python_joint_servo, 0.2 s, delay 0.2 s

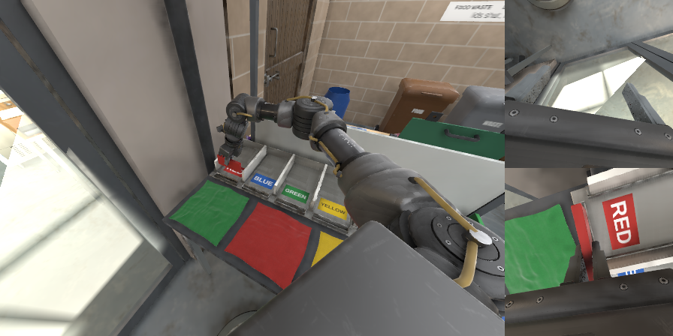R joints 90 30 -95 68 -69 -1 -79, 688 -259 130, 26 14 -96, 46 -89 -1, 11. L joints -9 129 18 129 -67 33 146, 355 436 335, 0 0 -100, 0 100 0, 110. Torso joints 797. Base. Head -32 43. Camera 121 -43 643, 62 -38 -68, -52 -85 0
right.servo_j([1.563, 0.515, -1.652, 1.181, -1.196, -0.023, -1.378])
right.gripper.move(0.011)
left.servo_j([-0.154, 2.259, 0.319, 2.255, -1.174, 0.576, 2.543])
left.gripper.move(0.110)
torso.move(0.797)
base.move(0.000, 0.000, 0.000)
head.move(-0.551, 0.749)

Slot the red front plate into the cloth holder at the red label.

right.servo_j([1.473, 0.418, -1.697, 1.004, -1.082, -0.011, -1.489])
right.gripper.move(0.000)
left.servo_j([-0.152, 2.258, 0.319, 2.256, -1.174, 0.576, 2.544])
head.move(-0.549, 0.749)
